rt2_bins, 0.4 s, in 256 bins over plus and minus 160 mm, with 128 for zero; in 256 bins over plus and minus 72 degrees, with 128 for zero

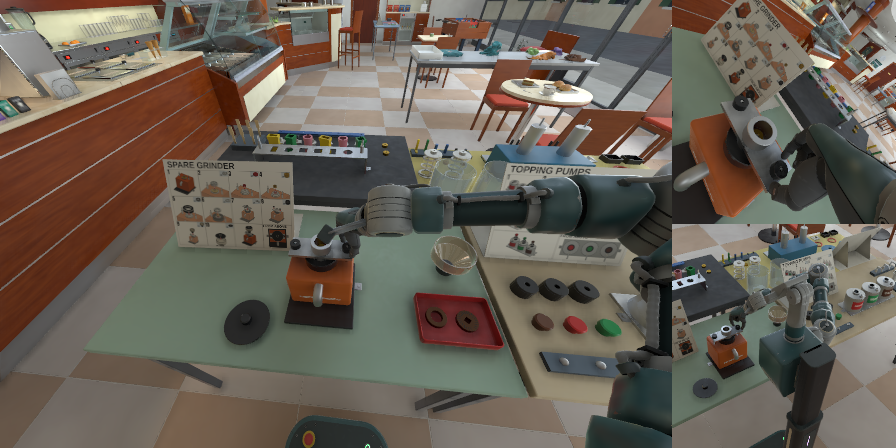R 483 13 199, -1 0 -100, 87 49 0, 22, tips 14 21 124, 15 72 125, 6 44 74, -10 40 66, -21 39 60. Base. Head 6 46. Camera 134 5 637, 69 7 -72, 10 -99 0

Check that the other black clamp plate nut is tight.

0 127 128 128 128 128 128 243 128 139 128 128 118 128 128 128 128 128 128 128 128 128 128 128 128 128 128 128
